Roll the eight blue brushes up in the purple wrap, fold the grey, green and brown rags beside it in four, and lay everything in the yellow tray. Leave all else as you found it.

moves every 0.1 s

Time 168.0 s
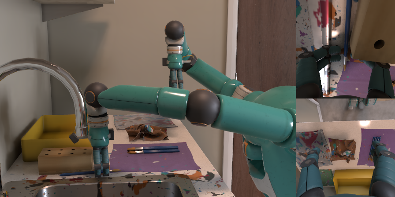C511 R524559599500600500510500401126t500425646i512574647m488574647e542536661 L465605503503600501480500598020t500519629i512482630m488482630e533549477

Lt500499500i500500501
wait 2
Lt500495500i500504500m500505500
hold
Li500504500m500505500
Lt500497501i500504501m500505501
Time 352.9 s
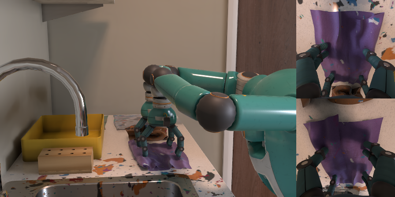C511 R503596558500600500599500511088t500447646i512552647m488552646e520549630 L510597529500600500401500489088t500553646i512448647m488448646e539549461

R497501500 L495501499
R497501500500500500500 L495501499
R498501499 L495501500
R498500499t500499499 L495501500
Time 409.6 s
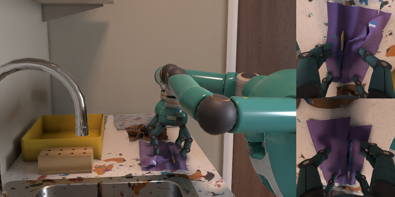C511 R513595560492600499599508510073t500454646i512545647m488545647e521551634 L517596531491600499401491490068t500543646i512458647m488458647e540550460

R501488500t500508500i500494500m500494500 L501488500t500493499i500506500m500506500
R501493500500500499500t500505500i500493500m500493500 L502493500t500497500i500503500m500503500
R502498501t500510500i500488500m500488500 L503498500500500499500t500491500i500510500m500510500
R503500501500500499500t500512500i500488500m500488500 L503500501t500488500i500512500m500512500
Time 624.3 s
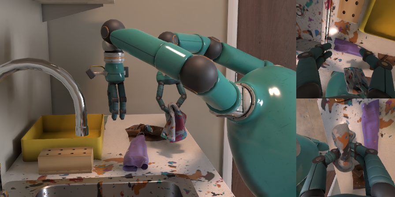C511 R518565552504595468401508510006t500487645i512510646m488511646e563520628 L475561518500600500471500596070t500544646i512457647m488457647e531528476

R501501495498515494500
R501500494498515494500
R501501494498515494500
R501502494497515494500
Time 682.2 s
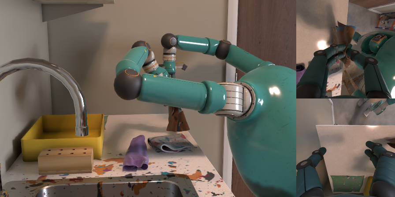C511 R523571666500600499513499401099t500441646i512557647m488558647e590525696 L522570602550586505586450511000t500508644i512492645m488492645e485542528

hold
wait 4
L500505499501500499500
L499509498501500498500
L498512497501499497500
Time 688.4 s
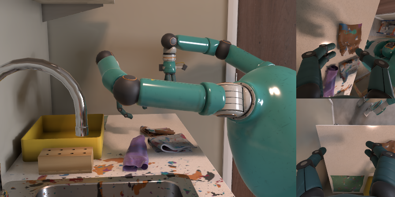C511 R523571666500600499513499401099t500441646i512557647m488558647e590525696 L488579604547587510586452517050t500534645i512467647m488467646e484546531

L501491498497491510500
L503492498496489509500
L504492498496488509500
L504493499496487509500
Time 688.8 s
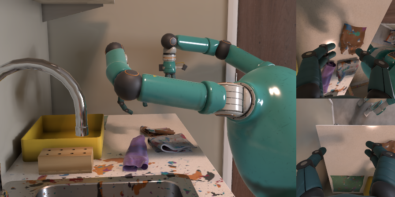C511 R523571665500600499514499401099t500441646i512557647m488558647e590525696 L488575604532594510588466533050t500534645i512467647m488467646e485542528

L503493498496486509500
L503494498495485509500
L504494498495486508500
L504494499496487507500
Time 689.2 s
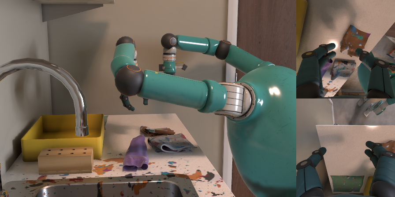C511 R523571665500600499513499401099t500441646i512557647m488558647e590525696 L489573603517598509582481554050t500534645i512467647m488467646e486538527

L503495499497488507500
L502496499497491506500
L502497499497493504500
L502498499499496502500
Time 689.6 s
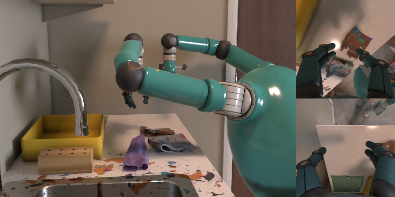C511 R523571665500600499513499401099t500441646i512557647m488558647e590525696 L490571602507600506574491566050t500534645i512467647m488467646e486536528

hold
L500500500500500500500
hold
R498500500t500496500i500504500m500504500
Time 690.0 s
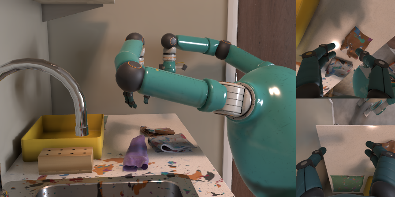C511 R523571665500600499513499401099t500441646i512557647m488558647e590525696 L491571602506600506574491567050t500534645i512467647m488467646e486536528

R490502499500501502500t500487500i500513500m500512500 L498500500500497500500t500496500i500503500m500503500
R479504496500503505500t500485500i500515500m500514500 L497500500499494500500t500498500i500502500m500502500
R469505494499504507500t500490500i500511500m500511500 L496500501499492501500t500496500i500503500m500503500
R463506494499504508500t500495500 L495500501499491501500t500500501i500501500m500501500
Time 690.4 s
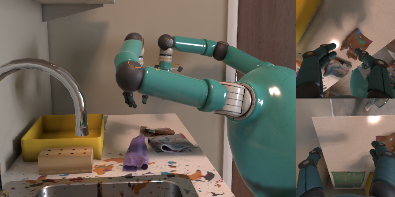C511 R515572664494600499510499400126t500427646i512573647m488573647e586527693 L489571602505600505568492573045t500531645i512469647m488469646e486536528

R459507494499505510500 L494500501499490501500t500501500
R456508493499505511500 L494500501499489500500t500501500
R454508492499505511500e480505481 L494500501498488500500
R454508492499505511500 L493500501498487501500e501495502
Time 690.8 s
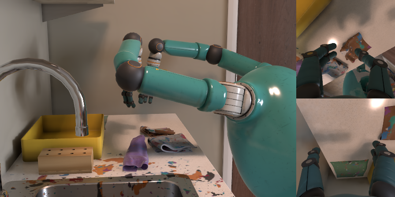C511 R495576661480598498503498400126t500425646i512574647m488574647e577530686 L487571603504600504555494583045t500532646i512470647m488470646e486536530

R456507493499504511500 L493500501498487501500
R459508494499503511500 L493500501499487501500
R464510495499502511500 L493501501499486501500
R468510495499501510500 L494500501499486501500
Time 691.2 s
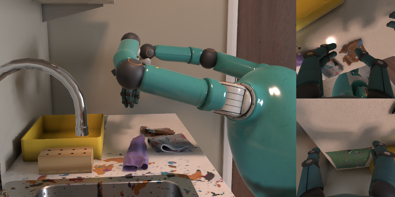C511 R477579658465593497498496400126t500425646i512574647m488574647e569535678 L483571603502600502537497593045t500532646i512470647m488470646e486534531

R470511496500500510500 L494500501498487501500
R470511496500500511500 L494500501498488501500
R471512496499500511500 L494500501499489501500
R472511496499500510500 L495500500500489501500
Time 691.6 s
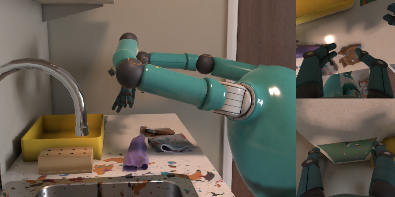C511 R463584657451587497499495400126t500425646i512574647m488574647e565541673 L481571603500600500519500598045t500532646i512470647m488470646e486534532

R474512496500500510500 L496500500500490500500
R476512496500500509500 L497500499500491500500
R479512497500500508500 L498500500500492500500
R482511498500500506500 L497500500500492500500
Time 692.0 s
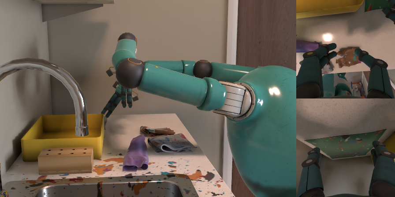C511 R453589655440580496499495400126t500425646i512574647m488574647e561547667 L479571603500600500505500600045t500532646i512470647m488470646e486534532

R488510498500500504500 L497500500500492500500
R493511498 L498500499500493500500
R496511500500500501500 L498499500500494500500
R497510500500500502500 L498500500500494500500
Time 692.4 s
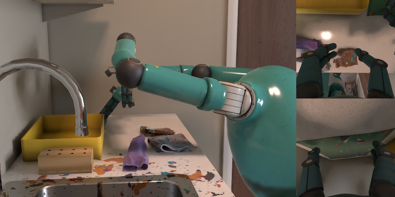C511 R449594654437578496500495400126t500425646i512574647m488574647e559551664 L478571603500600500494500600045t500532646i512470647m488470646e486534532

R498509500 L498500500500494500500
R499508500 L499500500500496500500
R499504499 L499500500500498500500
hold
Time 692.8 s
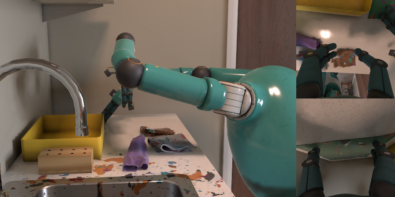C511 R448597654436577496500495400126t500425646i512574647m488574647e559553664 L478571603500600500487500599045t500532646i512470647m488470646e486534532

L500500500
hold
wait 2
R499501500
hold
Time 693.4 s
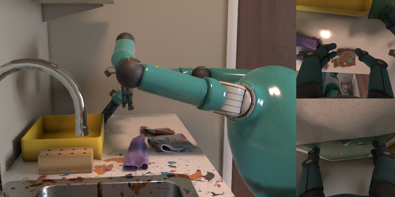C511 R448597654436577496500495400126t500425646i512574647m488574647e559553663 L478571603500600500487500599045t500532646i512470647m488470646e486534532

R499502500
hold
R499501500
R498501500
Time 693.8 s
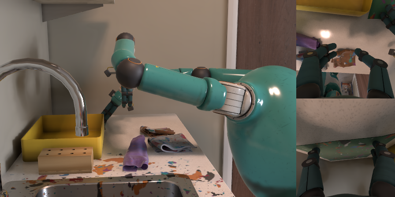C511 R447598654436577496500495400126t500425646i512574647m488574647e559554663 L478571603500600500487500599045t500532646i512470647m488470646e486534532

hold
R502502500
R505502500499500499500
R507502502499500498500
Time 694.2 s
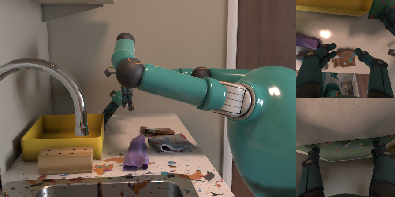C511 R448598654437577496500494400126t500424646i512574647m488574647e559554664 L478571603500600500487500599045t500532646i512470647m488470646e486534532

R507502502500500497500
R507504501500500497500
R508504501499500497500t500501500
R509505502499500497500
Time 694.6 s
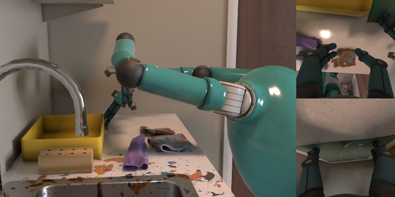C511 R451598655439579496500495400126t500424645i512574647m488574647e560553667 L478571603500600500487500599045t500532646i512470647m488470646e486534532

R509506502500500496500t500501500 L500500500
R510507502500500496500
R511508502499500496500t500501500i500499500
R512508502499500496500
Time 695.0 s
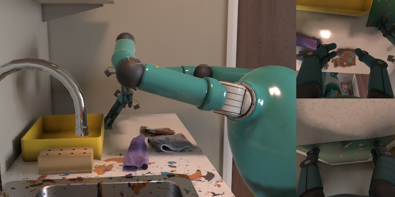C511 R456598655442582496500495400126t500424645i512575646m488574647e562552670 L478571603500600500487500599045t500532646i512470647m488470646e486534532

R512509502499500495500t500502500
R513510502499501495500
R514510503499501495500i500498501
R514511503499500494500t500503501
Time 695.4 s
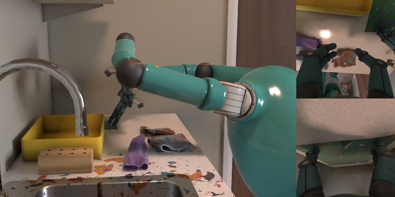C511 R461598656446584497500496400126t500424644i512576646m488574647e564550674 L478571603500600500487500599045t500532646i512470647m488470646e486534532

R515511503499500494500t500503502
R516512503499501494500i500496502
R516512503499501494500
R516512504499501494500
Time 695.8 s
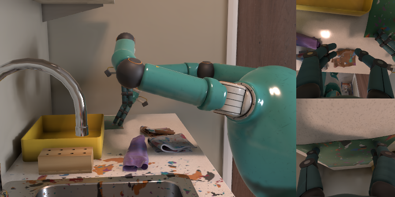C511 R467598657451587497499496400126t500424645i512576646m488574647e566549678 L478571603500600500487500599045t500532646i512470647m488470646e486534532

R517513503499501494500i500495502
R517513504499501493500
R517513504499500493500
R518513504499500494500t500503502i500494503
